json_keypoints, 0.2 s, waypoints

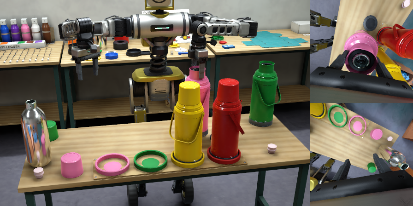R 493 -380 410, 0 0 -100, 59 -81 0, 68. L 399 118 352, 0 0 -100, 99 15 0, 75. Base. Camera 2063 -329 973, -90 13 -41, 15 99 -1
{"right": {"points": [492.8, -380.1, 530.1, 467.2, -344.4, 410.0, 519.0, -415.6, 410.2]}, "left": {"points": [399.5, 118.3, 472.1, 446.2, 125.3, 352.0, 352.2, 111.3, 352.2]}, "base": [0.0, 0.0, 0.000]}

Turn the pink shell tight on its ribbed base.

{"right": {"points": [492.7, -380.3, 529.7, 467.0, -344.5, 409.7, 518.8, -415.7, 409.7]}, "left": {"points": [393.2, 69.6, 462.1, 430.6, 90.2, 342.1, 355.3, 51.0, 342.0]}, "base": [0.1, 0.1, 0.000]}
